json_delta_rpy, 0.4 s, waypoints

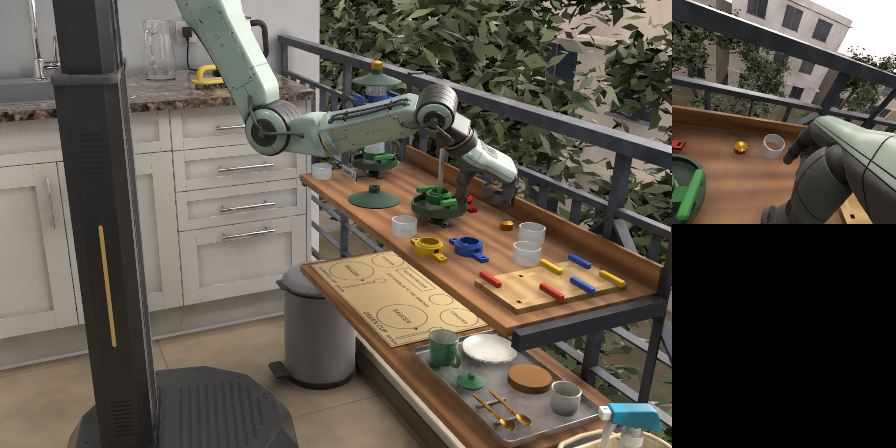R 654 -242 94, 6 27 -96, 98 -22 0, 44, tips 19 13 149, 19 99 150, 7 52 90, -13 49 80. Base. Camera 78 -1511 570, 19 91 -36, 98 -20 1

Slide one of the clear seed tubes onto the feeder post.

{"arm": {"position": {"x": 25.6, "y": -101.6, "z": -21.9}, "rotation": {"roll": 13.8, "pitch": -3.1, "yaw": -23.1}, "thumb": {"thumb_x": -0.1, "thumb_y": 0.1, "thumb_z": 0.0}, "index": {"index_x": 0.2, "index_y": 0.8, "index_z": 0.2}, "middle": {"middle_x": 0.0, "middle_y": 0.0, "middle_z": 0.1}, "ring": {"ring_x": 0.0, "ring_y": 0.1, "ring_z": -0.7}}}
